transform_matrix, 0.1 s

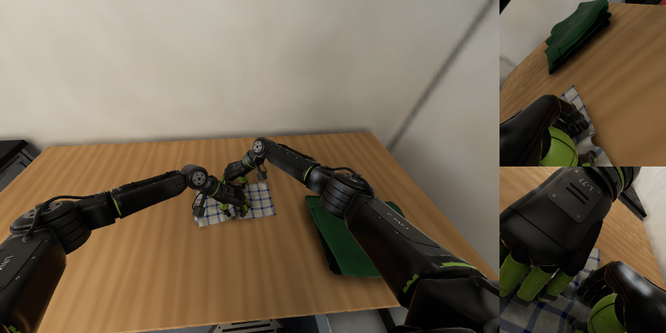R 565 5 816, 0 2 -100, 3 100 2, 32, tips 15 23 124, 21 70 125, 4 70 125, -12 70 122, -28 71 110. L 456 9 815, 0 -1 -100, 2 100 -1, 32, tips 15 -24 124, 21 -71 126, 4 -70 125, -13 -70 122, -28 -72 109. Base. Head -6 46. Camera 103 -7 1418, 69 -7 -72, -10 -100 0
right matrix: -1.000 0.027 0.003 0.565 0.027 0.999 0.021 0.005 -0.003 0.021 -1.000 0.816; gripper: 0.032; thumb: 0.015 0.023 0.124; index: 0.021 0.070 0.125; middle: 0.004 0.070 0.125; ring: -0.012 0.070 0.122; little: -0.028 0.071 0.110
left matrix: -1.000 0.023 -0.002 0.456 0.023 1.000 -0.013 0.009 0.002 -0.013 -1.000 0.815; gripper: 0.032; thumb: 0.015 -0.024 0.124; index: 0.021 -0.071 0.126; middle: 0.004 -0.070 0.125; ring: -0.013 -0.070 0.122; little: -0.028 -0.072 0.109
base: 0.000 0.000 0.000
head: -0.099 0.800

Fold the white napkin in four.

right matrix: -1.000 0.027 0.002 0.565 0.027 0.999 0.021 0.004 -0.001 0.021 -1.000 0.813; gripper: 0.007; thumb: 0.017 0.045 0.118; index: 0.021 0.060 0.122; middle: 0.004 0.065 0.123; ring: -0.012 0.066 0.122; little: -0.028 0.067 0.109
left matrix: -1.000 0.023 -0.003 0.456 0.023 1.000 -0.012 0.009 0.003 -0.012 -1.000 0.813; gripper: 0.013; thumb: 0.016 -0.041 0.120; index: 0.021 -0.063 0.124; middle: 0.004 -0.067 0.124; ring: -0.013 -0.065 0.122; little: -0.028 -0.068 0.109
head: -0.097 0.800
